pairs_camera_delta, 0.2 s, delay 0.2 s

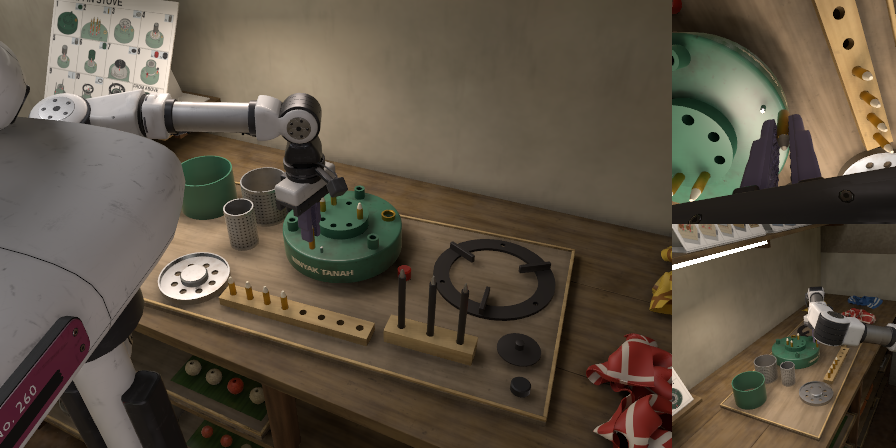R -46 14 1068, 5 81 59, -59 50 -64, 10. Base. Camera 779, -5 -80 -60

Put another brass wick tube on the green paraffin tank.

position x=+13 y=-66 z=+46 rotation rx=+0.9 ry=+5.4 rz=+4.1 grip=-10 | base forward=+0 left=+0 turn_left=+0.0
